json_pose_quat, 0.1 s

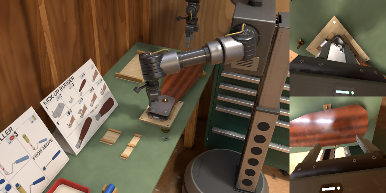R 378 -297 203, 0 0 -100, -2 -100 0, 110. L 462 230 61, 0 0 -100, 47 -88 0, 42. Base. Camera 90 1534 1124, 24 -77 -59, -95 -30 0
{"right": {"position": [0.378, -0.297, 0.203], "rotation": [0.001, -1.000, 0.011, -0.001], "gripper": 0.110}, "left": {"position": [0.462, 0.230, 0.061], "rotation": [0.001, -0.970, -0.242, 0.001], "gripper": 0.042}, "base": [0.000, 0.000, 0.000]}

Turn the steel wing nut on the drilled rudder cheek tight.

{"right": {"rotation": [0.002, -1.000, 0.011, -0.002]}, "left": {"position": [0.462, 0.230, 0.062]}}
